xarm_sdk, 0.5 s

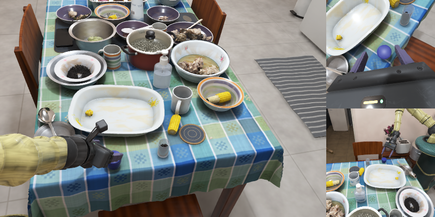R 504 24 841, 48 50 -72, 72 -70 0, 77. Camera 488 -512 1549, 22 68 -70, 97 -23 8
arm.set_servo_cartesian([504.0, 23.7, 840.7, 179.9, -43.9, 45.7])
arm.set_gripper_position(598)

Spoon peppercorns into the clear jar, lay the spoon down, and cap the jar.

arm.set_servo_cartesian([509.5, 19.7, 834.8, 179.8, -44.0, 43.4])
arm.set_gripper_position(575)
